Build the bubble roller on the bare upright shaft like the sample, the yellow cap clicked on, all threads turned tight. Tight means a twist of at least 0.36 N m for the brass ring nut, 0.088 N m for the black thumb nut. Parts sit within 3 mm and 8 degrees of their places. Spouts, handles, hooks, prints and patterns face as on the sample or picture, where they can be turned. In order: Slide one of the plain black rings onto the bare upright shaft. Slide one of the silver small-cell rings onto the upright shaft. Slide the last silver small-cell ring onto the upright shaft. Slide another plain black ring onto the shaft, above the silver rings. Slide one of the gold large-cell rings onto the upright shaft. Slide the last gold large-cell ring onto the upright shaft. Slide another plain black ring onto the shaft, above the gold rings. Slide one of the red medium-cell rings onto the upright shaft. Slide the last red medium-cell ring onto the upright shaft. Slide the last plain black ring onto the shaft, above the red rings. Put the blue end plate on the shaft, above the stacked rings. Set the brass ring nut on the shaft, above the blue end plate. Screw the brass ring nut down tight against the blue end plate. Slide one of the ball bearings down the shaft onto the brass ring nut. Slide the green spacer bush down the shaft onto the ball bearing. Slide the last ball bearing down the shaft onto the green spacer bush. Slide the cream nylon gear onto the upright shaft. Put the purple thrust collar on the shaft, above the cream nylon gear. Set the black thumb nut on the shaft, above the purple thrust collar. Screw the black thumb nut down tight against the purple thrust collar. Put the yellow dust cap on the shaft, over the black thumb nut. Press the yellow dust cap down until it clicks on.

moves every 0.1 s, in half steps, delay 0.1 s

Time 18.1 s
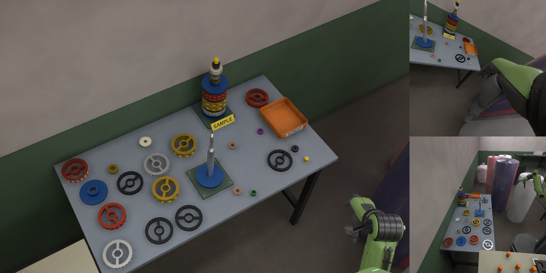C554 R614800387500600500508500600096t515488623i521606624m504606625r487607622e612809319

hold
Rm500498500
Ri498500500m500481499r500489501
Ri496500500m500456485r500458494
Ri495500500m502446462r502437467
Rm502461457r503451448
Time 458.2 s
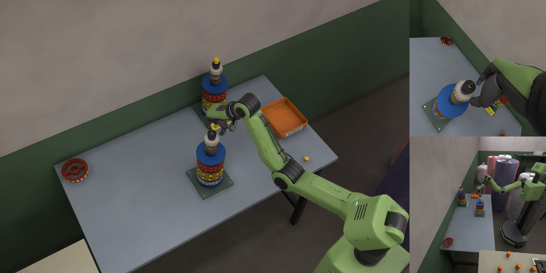C554 R514814486500600500420500560021t515521625i515571625m506544574r490540566e575815437

R471500470501490502500
R461500473501490502500t504505499
R477500476500492500500t503507499
R528500476t501508499
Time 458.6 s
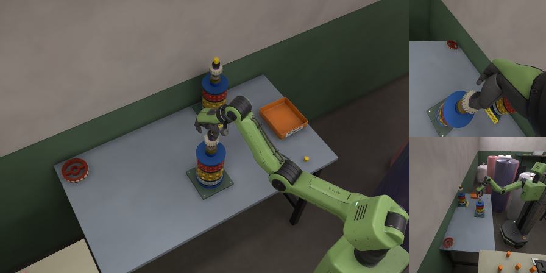C554 R507814481500600500416500555026t516517625i515573625m506544574r490540566e572812434

R555502488500502500500t500503500
R543500515500508500500t499500500
R529500530500512500500t499499500
R539502529500512500500t499499500
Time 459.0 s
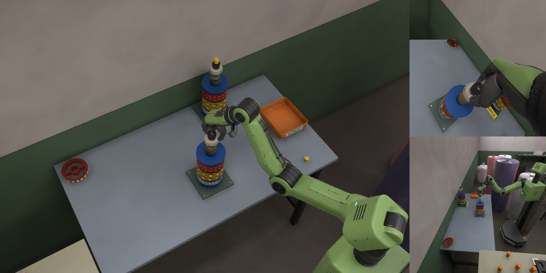C554 R515814481499600500418499557023t516522624i515577626m506544574r490540566e574817434

R523500524500508500500i500494499
R470498525
R442500511499496498500i500499500
R456502483499492498500
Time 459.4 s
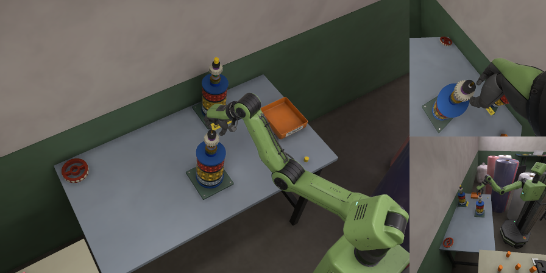C554 R514814486499600500420500560021t515521624i515572625m506544574r490540566e575815437

R471500470501490502500i500501500
R459500474501490502500t504505500
R477500476500492500500t503506500
R528500476t501508499
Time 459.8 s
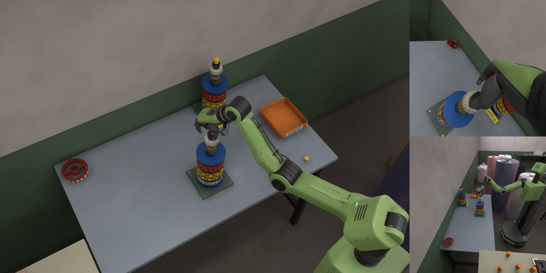C554 R507814481500600500416500555027t516517625i515573625m506544574r490540566e572812434

R555502488501502502500
R543500515501508502500t499500500
R529500530499510498500
R539502529499512498500i500494500
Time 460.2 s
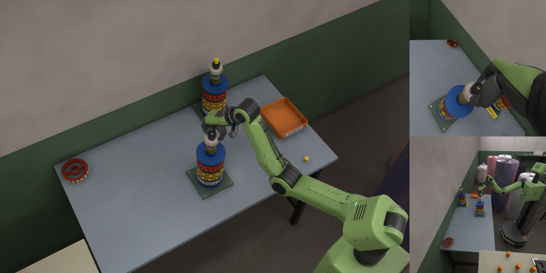C554 R515814481499600501418499557024t515522624i515578625m506544574r490540566e574818434

R521500525t500499500i500494500
R468498525i500494500
R442498511500496500500i500499500
R458500482500492500500i500501500
